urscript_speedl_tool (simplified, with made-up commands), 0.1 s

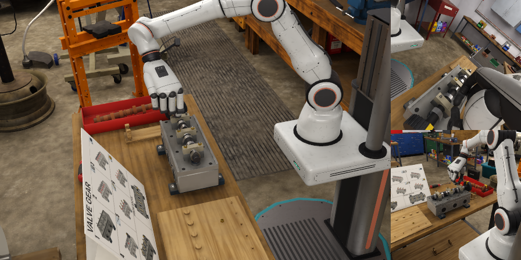R -119 798 1275, 0 100 0, 46 0 -89, 0, tips 24 53 155, 26 78 157, 9 63 92, -14 60 82, -31 58 74. Base. Camera 958, -3 56 83, 100 5 0

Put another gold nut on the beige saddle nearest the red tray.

speedl(in_tool([-0.007, 0.003, 0.008, 0.00, 0.00, 0.00]), a=5)
rq_move(255)
set_thumb([0.000, 0.000, 0.000])
set_index([0.000, 0.000, 0.000])
set_middle([0.000, 0.000, 0.000])
set_ring([0.000, 0.000, 0.000])
set_little([0.000, 0.000, 0.000])
set_base([0.000, 0.000, 0.00])
